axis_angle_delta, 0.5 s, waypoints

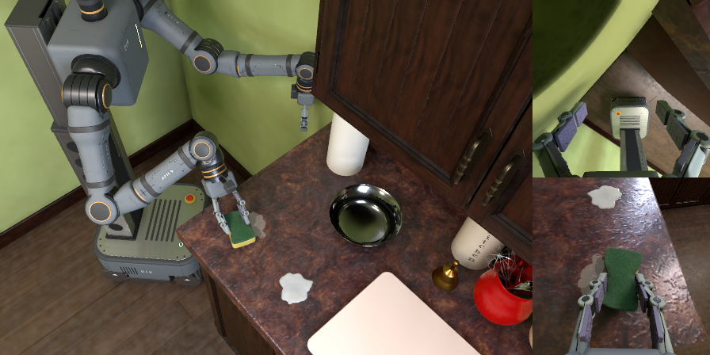R 447 -396 945, 36 -50 -78, -82 -57 -1, 45. L 622 74 864, 0 0 -100, 0 -100 0, 106. Camera 590 -1073 2110, -5 58 -81, 100 8 -1

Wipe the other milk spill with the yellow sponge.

right position: 4.7 0.2 -0.2; rotation: -0.06 0.99 -0.15 0.8; gripper: 4.4
left position: 0.2 0.2 -0.2; rotation: -0.98 -0.20 0.00 0.1
